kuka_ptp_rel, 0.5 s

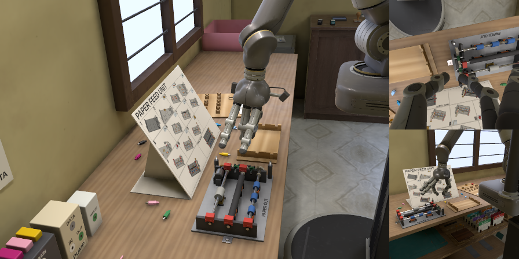R joints -21 21 23 126 -23 34 -38, 391 304 141, 6 8 -99, 11 99 9, 19, tips 0 -23 176, 30 124 158, 0 20 178, -30 125 157. Torso joints 783. Base. Camera 146 1275 686, 35 -81 -46, -93 -37 -6

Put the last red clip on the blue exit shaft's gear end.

PTP_REL {A1 14.61, A2 -5.82, A3 -0.61, A4 6.52, A5 5.41, A6 -1.83, A7 -12.55}
GRIP(19.9)
